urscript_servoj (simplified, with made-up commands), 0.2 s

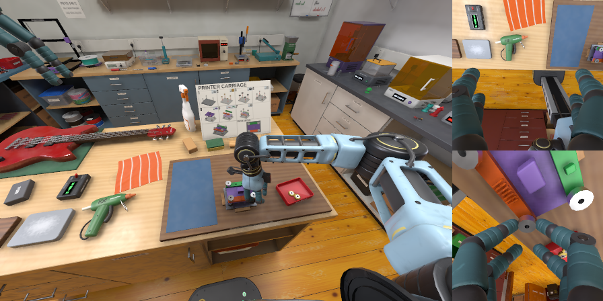R joints 82 42 -94 114 -95 100 -74, 376 -173 953, -16 -24 -96, 83 -56 0, 19, tips 19 -18 131, 19 17 131, -19 15 130, -19 -15 130. L joints 153 29 -139 59 -42 111 -75, 476 304 1351, 0 0 -100, 0 -100 0, 112, tips 19 66 131, 19 -66 131, -19 -66 131, -19 66 131. Torso joints 746. Base. Head -10 45. Camera 134 -14 1448, 69 -12 -71, -17 -98 0
right: servoj([1.4334, 0.7356, -1.6413, 1.9839, -1.6506, 1.7466, -1.2831])
right: rq_move(212)
right: set_thumb([0.019, -0.018, 0.131])
right: set_index([0.019, 0.017, 0.131])
right: set_middle([-0.019, 0.015, 0.130])
right: set_ring([-0.019, -0.015, 0.130])
left: servoj([2.6777, 0.5147, -2.4312, 1.0329, -0.7317, 1.9319, -1.3157])
left: rq_move(0)
left: set_thumb([0.019, 0.066, 0.131])
left: set_index([0.019, -0.066, 0.131])
left: set_middle([-0.019, -0.066, 0.131])
left: set_ring([-0.019, 0.066, 0.131])
set_torso([0.746])
set_base([0.000, 0.000, 0.0000])
set_head([-0.1742, 0.7870])

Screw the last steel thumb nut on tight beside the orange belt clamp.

right: servoj([1.4296, 0.7392, -1.6385, 1.9810, -1.6435, 1.7453, -1.2547])
right: rq_move(213)
right: set_thumb([0.019, -0.018, 0.132])
right: set_index([0.019, 0.016, 0.131])
right: set_middle([-0.019, 0.013, 0.131])
right: set_ring([-0.019, -0.012, 0.131])
set_base([0.000, 0.000, -0.0001])
